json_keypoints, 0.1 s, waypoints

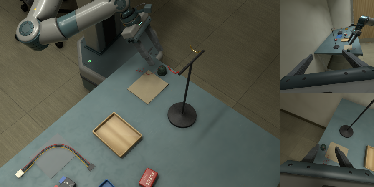R 521 -384 116, 55 7 -83, 15 -99 1, 69. L 641 46 320, 33 -90 -29, -94 -30 -16, 128. Camera 953 -1085 1054, -33 46 -83, 82 57 -2
{"right": {"points": [455.3, -393.4, 216.1, 513.9, -340.5, 115.4, 527.5, -428.4, 116.5]}, "left": {"points": [601.4, 154.0, 354.1, 571.8, 24.2, 307.6, 711.0, 68.1, 331.8]}}

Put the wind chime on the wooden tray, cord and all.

{"right": {"points": [458.3, -379.2, 196.9, 509.3, -325.0, 92.7, 524.6, -412.7, 92.7]}, "left": {"points": [601.2, 154.3, 354.0, 571.5, 24.6, 307.7, 710.7, 68.4, 332.0]}}
